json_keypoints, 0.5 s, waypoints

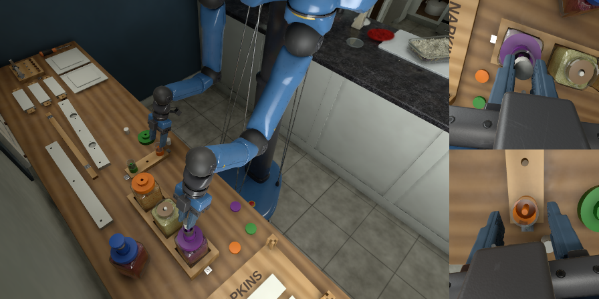R 475 -142 965, 34 5 -94, 14 -99 0, 54. L 646 320 1150, 34 5 -94, 14 -99 0, 23. Base. Camera 804 639 1913, -43 -45 -78, -74 68 1
{"right": {"points": [434.0, -148.0, 1078.0, 469.8, -105.3, 965.5, 480.2, -178.3, 965.2]}, "left": {"points": [605.3, 314.4, 1263.0, 648.9, 298.6, 1150.3, 643.1, 341.4, 1150.3]}, "base": [0.0, 0.0, 0.000]}

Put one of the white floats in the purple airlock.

{"right": {"points": [434.2, -147.7, 1058.1, 469.9, -105.3, 945.4, 480.1, -178.3, 945.3]}, "left": {"points": [606.2, 315.9, 1250.9, 650.1, 301.3, 1138.3, 644.6, 341.6, 1138.3]}, "base": [0.1, 0.1, 0.000]}
